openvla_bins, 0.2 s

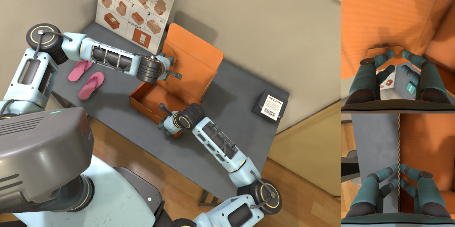R -21 49 803, -40 18 90, 58 -71 40, 0, tips 19 -4 130, 19 8 130, -19 7 130, -19 -5 130. L -21 -196 788, 21 -28 94, -34 88 34, 13, tips 19 15 131, 19 -15 131, -19 -15 131, -19 15 131. Base. Camera 1564, 11 -43 -90

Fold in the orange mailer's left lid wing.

128 128 127 128 128 128 0 128 128 128 128 128 128 128 128 128 128 128 128 102 149 110 115 128 141 36 128 128 128 128 128 128 128 128 128 128 128 128 128 128 128
